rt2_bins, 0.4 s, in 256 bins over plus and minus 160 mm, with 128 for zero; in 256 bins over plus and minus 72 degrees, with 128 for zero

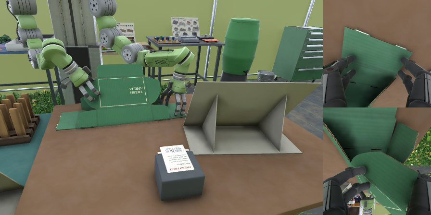R 438 172 94, -11 55 -83, -98 -19 1, 39, tips 19 -30 131, 18 25 129, -18 23 129, -18 -23 129. L 454 521 21, 9 -19 -98, 90 43 -1, 105, tips 18 61 146, 18 -60 146, -18 -61 147, -18 60 147. Base. Camera 1344 322 486, -88 15 -45, 15 99 3

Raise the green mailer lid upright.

0 155 131 154 124 159 127 169 128 126 128 128 130 128 128 130 129 128 126 129 128 128 128 128 128 128 72 128 128 128 128 128 128 128 128 128 128 128 128 128 128 128
